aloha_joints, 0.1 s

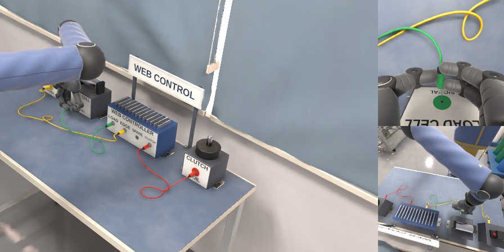R joints 88 12 -98 80 -81 -2 65, 824 64 869, 2 0 -100, -7 100 0, 4, tips 0 -16 158, 15 7 161, -15 15 160. Torso joints 719. Camera -152 -1418 1925, 66 54 -52, 69 -71 13
[1.534, 0.206, -1.716, 1.403, -1.406, -0.030, 1.133, 0.03, 0.000, -0.016, 0.158, 0.015, 0.007, 0.161, -0.015, 0.015, 0.160, 0.719]

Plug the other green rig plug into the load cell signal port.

[1.653, 0.170, -1.921, 1.412, -1.246, 0.108, 1.194, 0.00, 0.000, -0.001, 0.149, 0.015, -0.006, 0.152, -0.015, 0.002, 0.154, 0.716]
